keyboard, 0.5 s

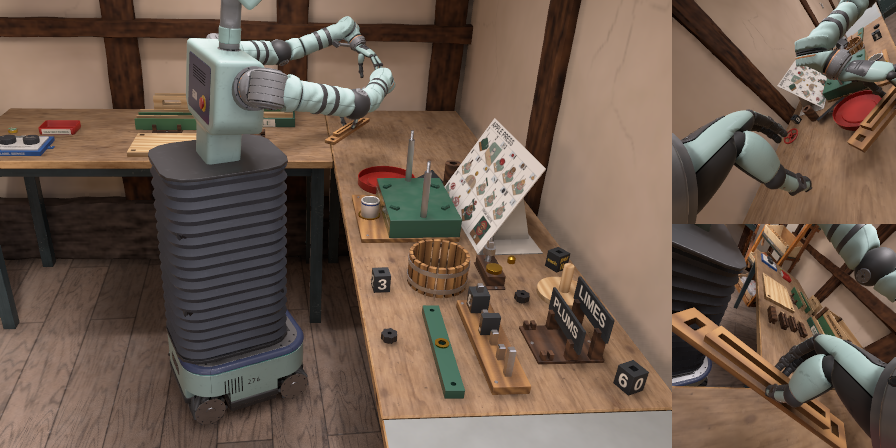R 66 742 2167, -12 99 -7, -86 -6 51, 19, tips 13 22 104, 18 52 105, 4 54 105. L 145 615 2382, 14 96 -24, -74 26 62, 61, tips 12 -2 105, 18 -76 105, 4 -76 105. Base. Camera 1689, 1 47 88, 100 -3 0

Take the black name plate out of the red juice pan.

R> d1 f52 x15 L> d2 f53 w1 x1
